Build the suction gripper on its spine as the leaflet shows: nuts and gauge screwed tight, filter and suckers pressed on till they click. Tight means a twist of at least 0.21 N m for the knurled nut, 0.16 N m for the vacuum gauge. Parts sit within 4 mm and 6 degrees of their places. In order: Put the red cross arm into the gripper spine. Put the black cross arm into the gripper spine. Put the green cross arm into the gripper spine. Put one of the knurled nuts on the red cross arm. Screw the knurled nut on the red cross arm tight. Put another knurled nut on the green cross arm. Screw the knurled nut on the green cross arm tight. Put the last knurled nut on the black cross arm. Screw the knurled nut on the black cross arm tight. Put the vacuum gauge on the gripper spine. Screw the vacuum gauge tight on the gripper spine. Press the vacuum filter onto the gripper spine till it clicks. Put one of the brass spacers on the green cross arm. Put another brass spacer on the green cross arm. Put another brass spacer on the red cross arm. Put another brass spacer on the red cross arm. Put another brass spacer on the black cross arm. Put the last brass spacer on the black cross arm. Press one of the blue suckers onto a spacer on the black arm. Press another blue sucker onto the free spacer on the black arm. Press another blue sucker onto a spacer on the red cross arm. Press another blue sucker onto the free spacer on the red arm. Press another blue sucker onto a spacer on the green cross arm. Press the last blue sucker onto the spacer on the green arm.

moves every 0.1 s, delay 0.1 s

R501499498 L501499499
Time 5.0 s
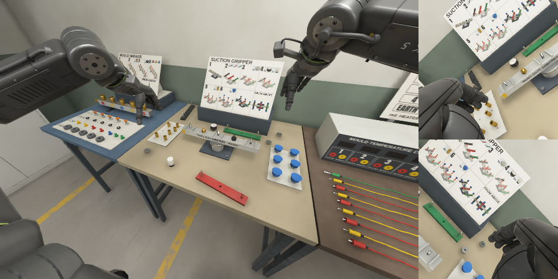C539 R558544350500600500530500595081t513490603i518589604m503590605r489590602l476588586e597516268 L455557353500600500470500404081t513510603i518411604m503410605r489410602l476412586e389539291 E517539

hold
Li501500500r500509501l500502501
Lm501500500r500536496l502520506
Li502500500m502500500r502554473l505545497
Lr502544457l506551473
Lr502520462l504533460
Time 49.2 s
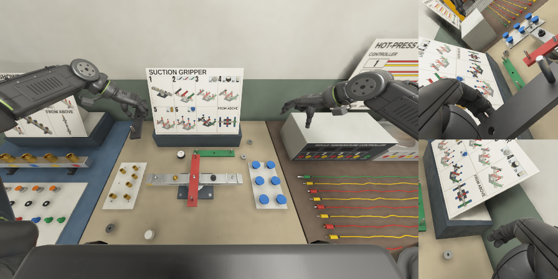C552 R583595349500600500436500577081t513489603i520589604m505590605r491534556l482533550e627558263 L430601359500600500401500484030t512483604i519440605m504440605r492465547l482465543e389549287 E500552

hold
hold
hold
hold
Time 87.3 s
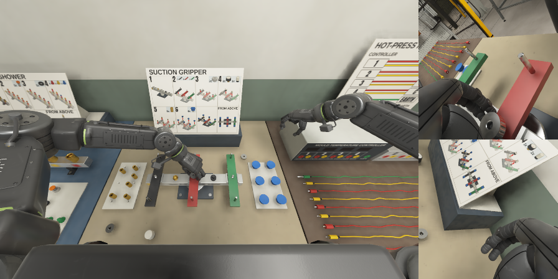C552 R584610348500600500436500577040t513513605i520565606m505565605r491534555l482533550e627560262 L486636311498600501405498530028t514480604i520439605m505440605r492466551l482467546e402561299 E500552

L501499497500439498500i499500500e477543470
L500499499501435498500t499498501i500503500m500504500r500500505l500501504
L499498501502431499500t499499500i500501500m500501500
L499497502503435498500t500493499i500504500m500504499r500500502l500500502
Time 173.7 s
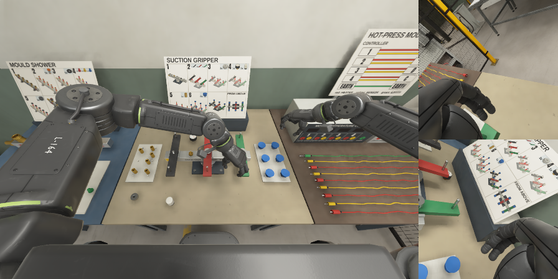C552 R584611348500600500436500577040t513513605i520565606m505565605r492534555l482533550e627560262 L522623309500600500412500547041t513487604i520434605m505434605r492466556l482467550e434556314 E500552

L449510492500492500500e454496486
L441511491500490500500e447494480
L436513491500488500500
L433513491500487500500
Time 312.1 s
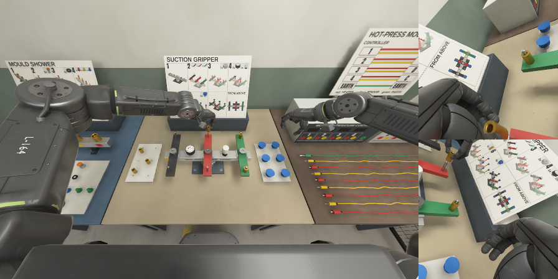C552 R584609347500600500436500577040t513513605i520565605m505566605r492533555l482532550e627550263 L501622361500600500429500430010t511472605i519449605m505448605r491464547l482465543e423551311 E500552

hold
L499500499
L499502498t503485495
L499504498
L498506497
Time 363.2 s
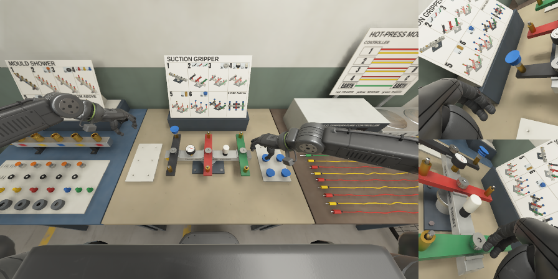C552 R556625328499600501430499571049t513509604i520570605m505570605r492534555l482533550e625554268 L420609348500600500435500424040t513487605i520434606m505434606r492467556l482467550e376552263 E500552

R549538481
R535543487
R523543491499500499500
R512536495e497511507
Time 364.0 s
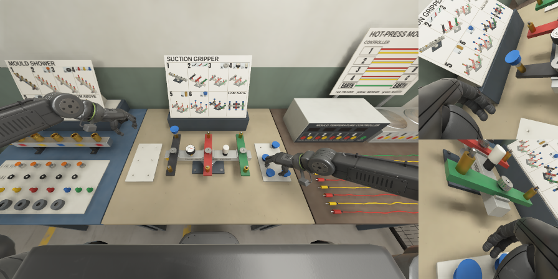C552 R574646321500600500429500571049t513509604i520570605m505570605r492534555l482533550e629560257 L420609348500600500435500424040t513487605i520434606m505434606r492467556l482467550e376551263 E500552

hold
hold
hold
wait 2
R499499499
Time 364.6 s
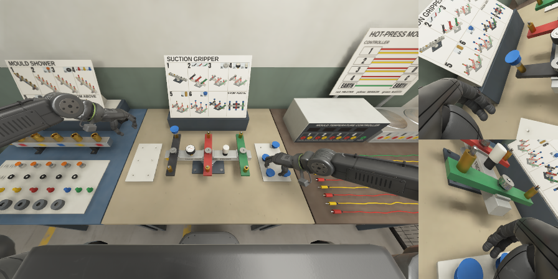C552 R574646321500600500429500571049t513509604i520570605m505570605r492534555l482533550e629560258 L420609348500600500435500424040t513487605i520434606m505434606r492467556l482467550e376552263 E500552

hold
hold
hold
R499505500
R499511499
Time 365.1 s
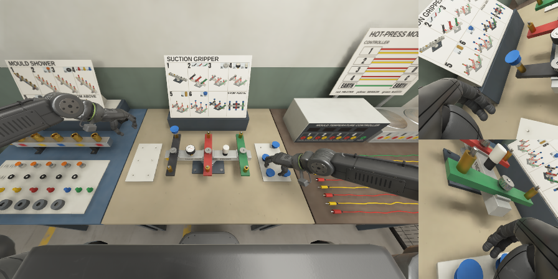C552 R573646321500600500429500571049t513509604i520570605m505570605r492534555l482533550e629560258 L420609348500600500435500424040t513487605i520434606m505434606r492467556l482467550e376552263 E500552

R499517499
R499521499t500503500i500497500m500497500
R500519500t500506500i500495500m500495500
R500516499i500495500
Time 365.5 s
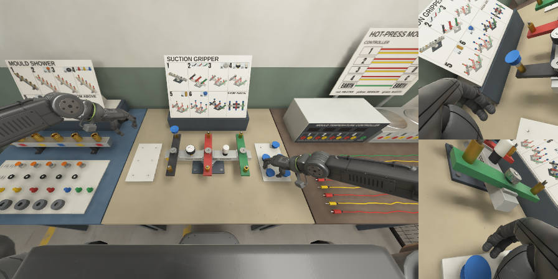C552 R573652321500600500429500571046t513510604i520568605m505568605r492534555l482533550e628562260 L420609348500600500435500424040t513487605i520434606m505434606r492467556l482467550e376552263 E500552

R500510499t499505500i500495500m500495500
Rt499504500i500495500m500495500
Rt500504500m500495500
Rt500504500i500496500m500495500
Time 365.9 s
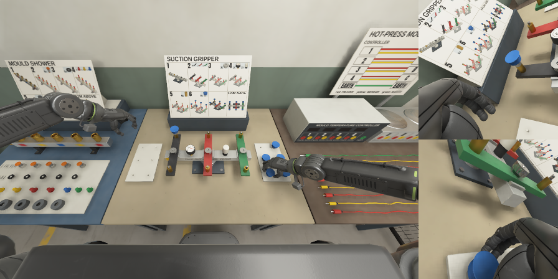C552 R573656321500600500429500571033t512516604i520562605m505562605r492534555l482533550e627564263 L420609348500600500435500424040t513487605i520434606m505434606r492467556l482467550e376552263 E500552

Rt500504500i500496500m500495500
Rt500504500i500496500m500495500
Rt500501500i500496500m501500500
Ri500501500m500499500
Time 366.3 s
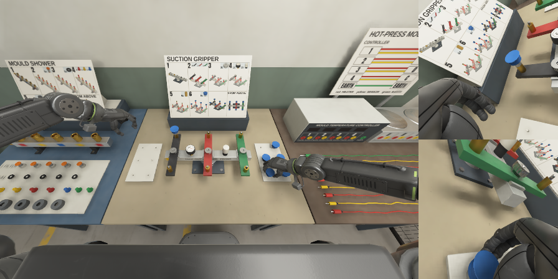C552 R573656322500600500429500571027t513519605i520558605m505558606r492534555l482533550e627564263 L420609348500600500435500424040t513487605i520434606m505434606r492467556l482467550e376552263 E500552

Rt501507499i500498500m500497499
Rt501513497i499496499m500494498r500500498l501500498
Rt501515496i499493498m500492497
Rr500500498
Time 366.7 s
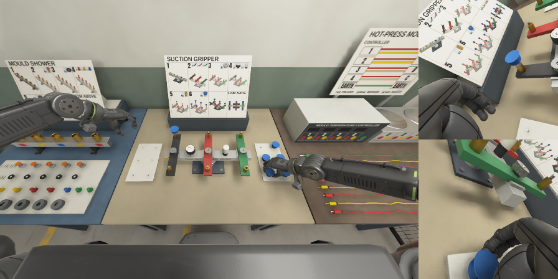C552 R573656322500600500429500571025t513521604i520558605m505558605r492534554l482533549e627564263 L420609348500600500435500424040t513487605i520434606m505434606r492467556l482467550e376552263 E500552

R500495499t501514497i499492498m499491497r500500498l501500498
R500488499r500500498
R500477499r500500498l500500498
R500466499
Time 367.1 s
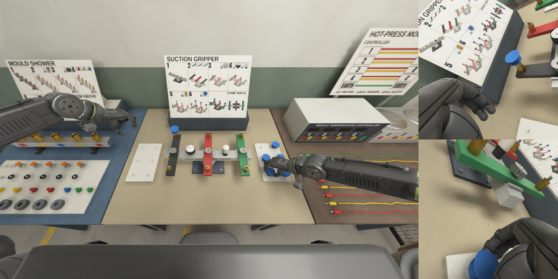C552 R573654321500600500429500571024t513520604i520557605m505557605r492534552l483533547e627563262 L420609348500600500435500424040t513487605i520434606m505434606r492467556l482467550e376551263 E500552

R500456499r500500498l500500498
R498446499
R492441498500500500500
R483439498r500501498l500501499
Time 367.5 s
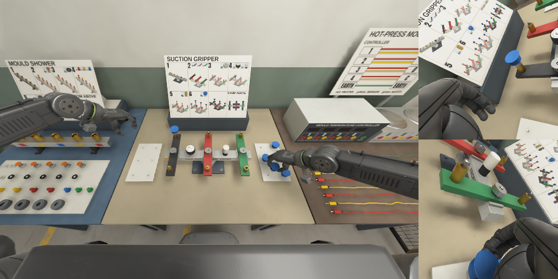C552 R573639322500600500430500571024t513520604i519557605m504557605r492534550l482533545e629560255 L420609348500600500435500424040t513487605i520434606m505434606r492467556l482467550e376552263 E500552

R470444497
R457454497
R446466497e493493533
R439478497t500514496r499501499l500501499e487492547
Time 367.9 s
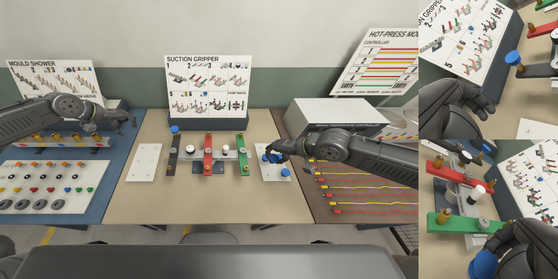C552 R563621321500600500430500571024t513520604i519557605m504557605r492535548l482534544e630557253 L420609348500600500435500424040t513487605i520434606m505434606r492467556l482467550e376551264 E500552

R435486497e481492557
R433492496
R432494495
R432496495
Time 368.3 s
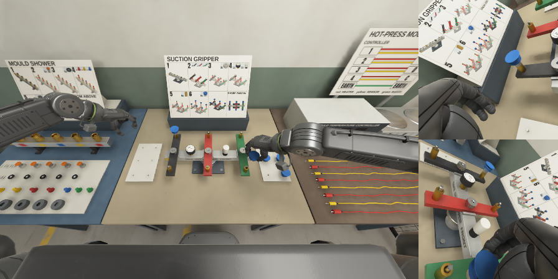C552 R541616320501600500430501571024t512520604i519557605m504557605r491536547l482535543e625554270 L420609348500600500435500424040t513487605i520434606m505434606r492467556l482467550e376551263 E500552

R432496495
R433496496e448504559
R433496496
R433495496
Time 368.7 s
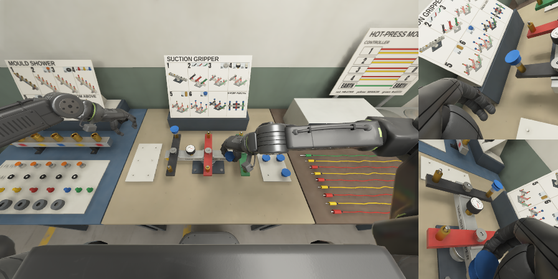C552 R519615319501600500430501571024t512520604i519557605m504557605r491536547l482535543e611556291 L420609348500600500435500424040t513487605i520434606m505434606r492467556l482467550e376551263 E500552

R433495495
R433495495e433503538
R434496495
R434496496
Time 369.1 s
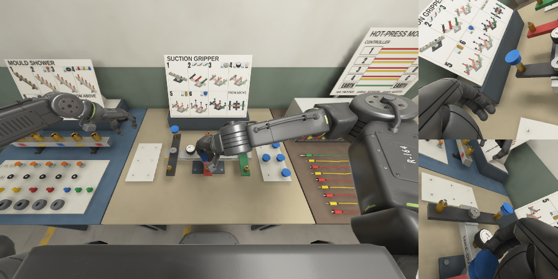C552 R496613318501600500430501571024t512520604i519557605m504557605r491536547l482535543e590556306 L420609348500600500435500424040t513487605i520434606m505434606r492467556l482467550e377551263 E500552

R435498496
R436501496
R442505496e440506508
R451511497
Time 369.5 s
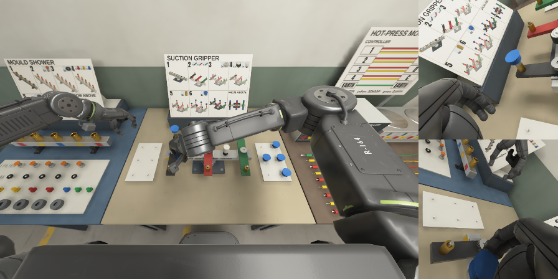C552 R474613318501600500430501571024t512520604i519557605m504557605r491536547l482535543e568558314 L420608348500600500435500424040t513487605i520434606m505434606r492467556l482467550e377551263 E500552

R465515498
R481518499
R493516499
hold
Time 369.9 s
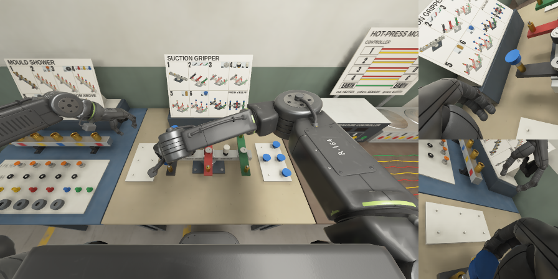C552 R462618317500600500430501571024t512520604i519557605m504557605r491536547l482535543e553561315 L420609348500600500435500424040t513487605i520434606m505434606r492467556l482467550e377551263 E500552

hold
hold
hold
hold
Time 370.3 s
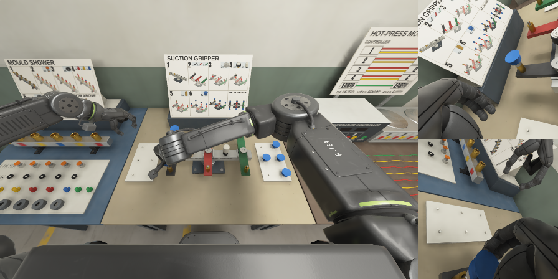C552 R462620317500600500430500571024t512520604i519557605m504557605r491536547l482535543e553563315 L420608348500600500435500424040t513487605i520434606m505434606r492467556l482467550e377551263 E500552

hold
R502500499
hold
R502500499
R502499499
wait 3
R501500499
R501501498502500500500
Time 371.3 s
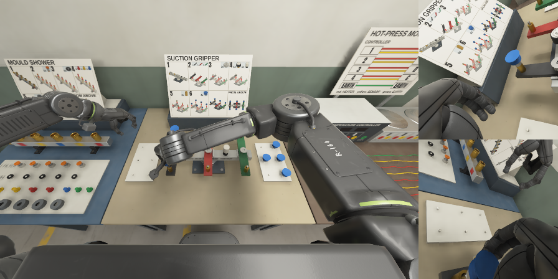C552 R462620317500600500430500571024t512520604i519557605m504557605r491536547l482535543e553563315 L420609348500600500435500424040t513487605i520434606m505434606r492467556l482467550e377551263 E500552

R500503497503500501500
R500505497
R500506498
R501506498
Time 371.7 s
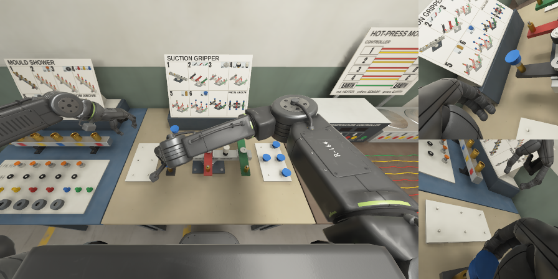C552 R462621317499600502430498571024t512520604i519557605m504557605r491536547l482535543e553564314 L420609348500600500435500424040t513487605i520434606m505434606r492467556l482467550e377551263 E500552

R501506499
R501506499
R501507499
R501507499
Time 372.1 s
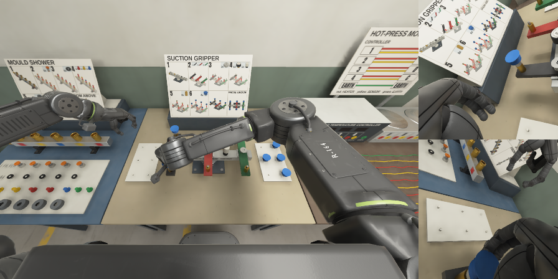C552 R462623317499600503430498571024t512520604i519557605m504557605r491536547l482535543e553565314 L420609348500600500435500424040t513487605i520434606m505434606r492467556l482467550e377551263 E500552

R501506499
hold
R501503499
R501499499
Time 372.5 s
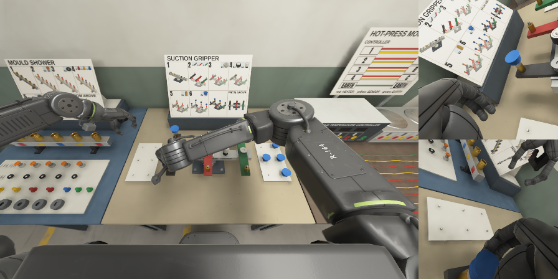C552 R462625317499600503430497571024t512520604i519557605m504557605r491536547l482535543e552567314 L420608348500600500435500424040t513487605i520434606m505434606r492467556l482467550e377551263 E500552

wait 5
R501498499
R501497499
hold
R501497499
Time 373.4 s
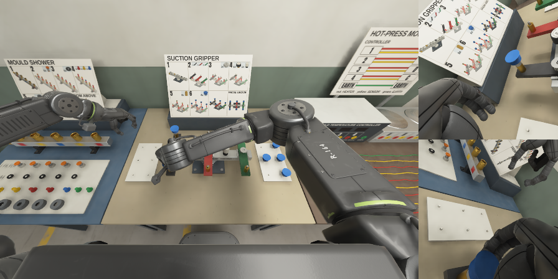C552 R462624317499600503430497571024t512520604i519557605m504557605r491536547l482535543e553566314 L420609348500600500435500424040t513487605i520434606m505434606r492467556l482467550e377551263 E500552

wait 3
Rt500508499i500497499m500496499
R501498499t500501500i500500501m500499500
Rt500499500i500501500m500501500
Rt500499500i500502500m500502500
Rt500499500i500502500m500502500
Rt500498500i500503500m500503500
Rt500492500i500508500m500509500r500500501l500500502
R501498499t500497500i500502500m500503500
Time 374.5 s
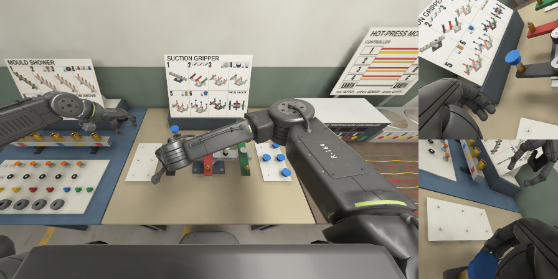C552 R462624317499600503430498571030t512517605i520560605m504559605r491536547l482535543e553566314 L420609348500600500435500424040t513487605i520434606m505434606r492467556l482467550e377551263 E500552

R501492499t500495500i500506500m500506500r500498505l500499502
R503483499t501496500i500506500m501506500r500499504l501498504
R511476500r500500502
R521472503r500500502l500500503
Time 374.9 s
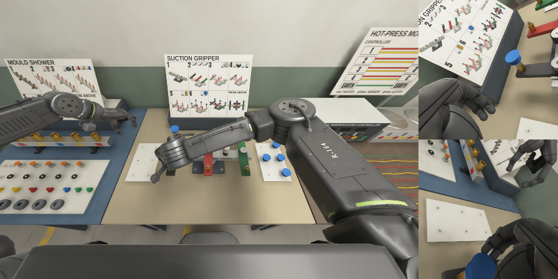C552 R462622317499600503430498571044t512511605i520567605m505567605r491534551l482534546e553565314 L420609348500600500435500424040t513487605i520434606m505434606r492467556l482467550e377551263 E500552

R537478507t500499500l500500502
R551486510e551487496
R562496512r500500502e561490492 Le500499502
R566501513l501500501e566493486
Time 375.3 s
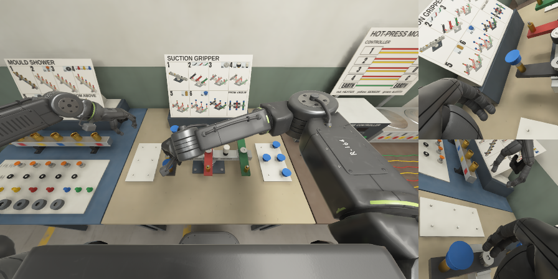C552 R472615319499600503430497571049t513508605i520570605m505570605r491534553l482533549e564561314 L420609348500600500435500424040t513487605i520434606m505434606r492467556l482467550e377551263 E500552

R568506513e566497480
R567506513r500500501e564496476 Le500502502
R568508513499500499500e561494471
R567508513
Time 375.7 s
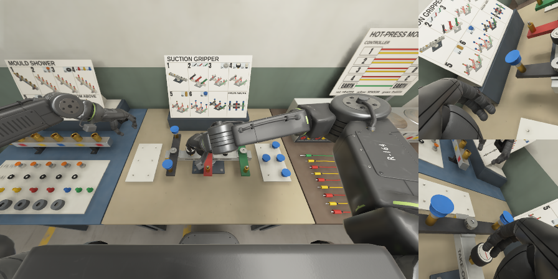C552 R494616324499600503430497571049t513508605i520570605m505570605r491534555l482533550e586559308 L420609348500600500435500424040t513487605i520434606m505434606r492467556l482467550e377551263 E500552

R567507514
R567507514
R567507514499501499500
R567507513
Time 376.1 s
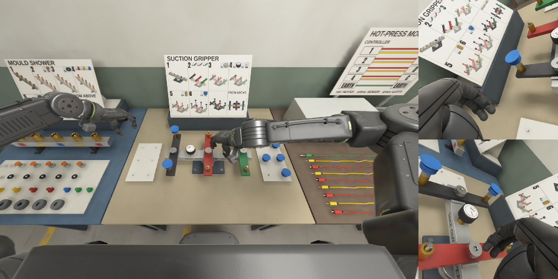C552 R516618328499600502429498571049t513508605i520570605m505570605r491534555l482533550e605557296 L420609348500600500435500424040t513487605i520434606m505434606r492467556l482467550e376552263 E500552

R567507513e536492459
R567507513
R567507514
R566509514499500500500
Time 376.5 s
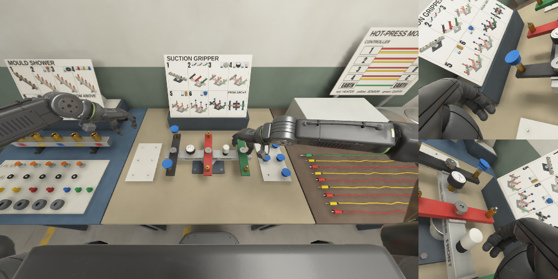C552 R538621333500600501430499571049t513508605i520570605m505570605r491534555l482533550e618555282 L420609348500600500435500424040t513487605i520434606m505434606r492467556l482467550e376551263 E500552

R565513514
R563519513
R556529512
R548538510
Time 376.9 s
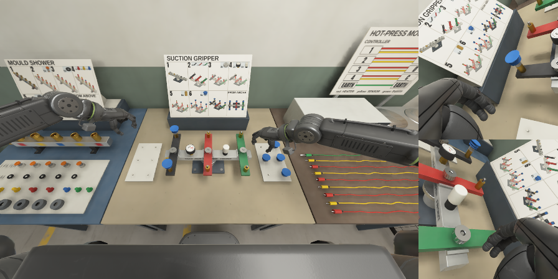C552 R559625338499600500430499571049t513508605i520570605m505570605r491534555l482533550e624555271 L420608348500600500435500424040t513487605i520434606m505434606r492467556l482467550e376551263 E500552

R534542507e498509504
R522541504
R511534501
R505526500
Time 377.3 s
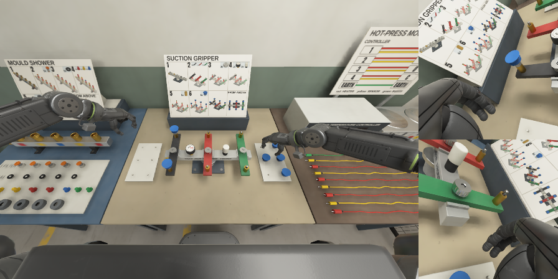C552 R572638341499600500430499571049t513508605i520570605m505570605r491534555l482533550e624559270 L420608348500600500435500424040t513487605i520434606m505434606r492467556l482467550e376551263 E500552

R502516499
hold
hold
hold
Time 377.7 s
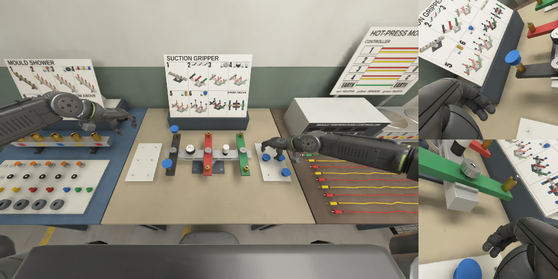C552 R574645341500600500430499571049t513508605i520570605m505570605r491534555l482533550e623561272 L420608348500600500435500424040t513487605i520434606m505434606r492467556l482467550e376551263 E500552

hold
hold
R499499499
R498499499
hold
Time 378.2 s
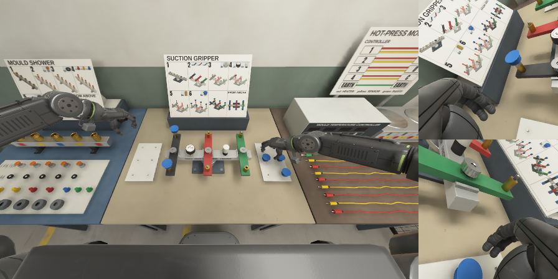C552 R574645341500600500430499571049t513508605i520570605m505570605r491534555l482533550e623561272 L420608348500600500435500424040t513487605i520434606m505434606r492467556l482467550e376551263 E500552

hold
hold
R500505499
R500511499
R500518499499500499500
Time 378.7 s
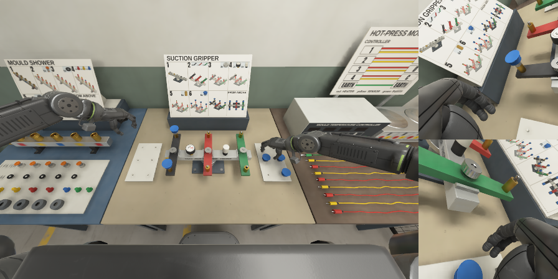C552 R573645341500600500430499571049t513508605i520570605m505570605r491534555l482533550e623561272 L420608348500600500435500424040t513487605i520434606m505434606r492467556l482467550e376551263 E500552

R500521499t500503500i500497500m500497500
R500520499t500505500i500495500m500495500
R500517499i500495500m500495500
R500510499t500504500i500495500m500495500
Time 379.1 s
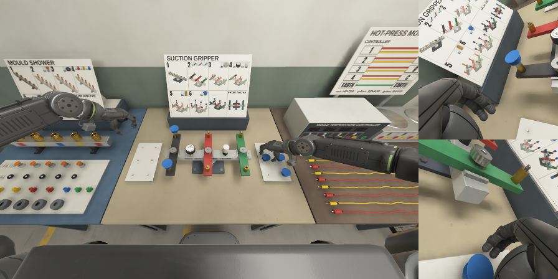C552 R573652341500600499430501571045t513510605i520567605m505568605r491534555l482533550e621564275 L420608348500600500435500424040t513487605i520434606m505434606r492467556l482467550e376551263 E500552

Rt500504500i500495500m500495500
Rt500504500i500495500m500495500
Rt500504500i500495500m500495500
Rt500504500i500495500m500495500
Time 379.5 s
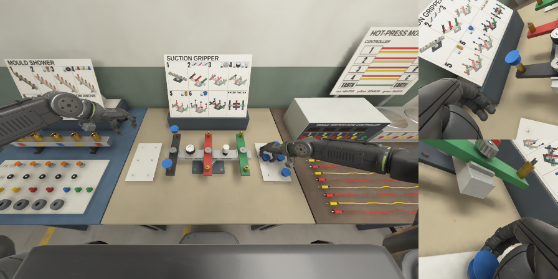C552 R573655341501600499430501571034t513515605i520561605m505562605r491534555l482533550e621565276 L420608348500600500435500424040t513487605i520434606m505434606r492467556l482467550e376551263 E500552

Rt500505500i500495500m500495500
Rt499500500i500497500m500494500
Rt500505499i500498499m500497499
Rt501511497i499495498m500496497r500500498l500500498
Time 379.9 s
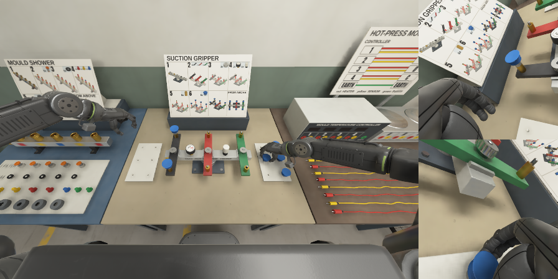C552 R573655341501600500430501571028t513517605i520557606m505558606r491534555l482533550e621565276 L420608348500600500435500424040t513487605i520434606m505434606r492467556l482467550e376551263 E500552

Rt501517496i499493498m500494497
Rm500493497r500500498
Rt501513497i499492498m499492497r500500498l501500498
R500495499r500500498
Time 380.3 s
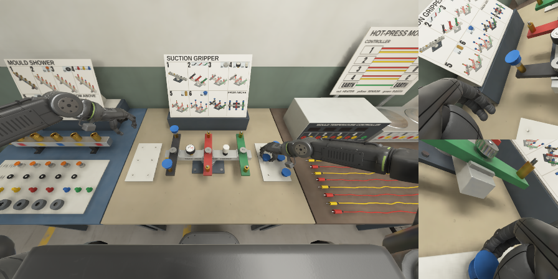C552 R573655341501600500430501571024t513521604i520557605m506558605r491534553l482533548e621565275 L420608348500600500435500424040t513487605i520434606m505434606r492467556l482467550e376551263 E500552

R500488499r500500498l501500498
R499478499
R497468500r500500498l500500498e505485494
R491459502e505483494
